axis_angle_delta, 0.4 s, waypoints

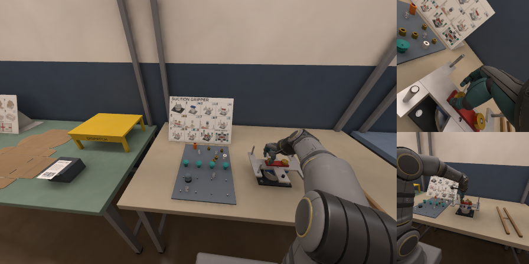R 502 -110 104, -1 0 -100, 99 12 -1, 22, tips 15 15 105, 13 62 105, 6 36 63. Base. Camera 27 168 562, 82 9 -57, 11 -99 0

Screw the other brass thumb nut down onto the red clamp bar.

position: -0.8 -1.1 0.0; rotation: 0.00 -0.06 1.00 8.1; gripper: 1.7; thumb: -0.1 0.5 -0.1; index: 0.0 0.0 0.0; middle: 0.0 0.0 0.0
base: 0.0 0.0 0.0
